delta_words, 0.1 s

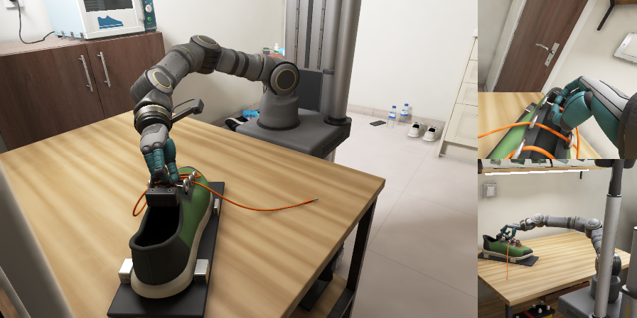R -115 271 405, 32 83 -45, -12 -44 -89, 0, tips 15 33 90, 16 47 91, 6 37 57. Base. Camera 1193, -2 48 87, 100 4 0

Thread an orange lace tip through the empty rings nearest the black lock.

R right 6 down 1t500502499i500499499m500500500 B500500500
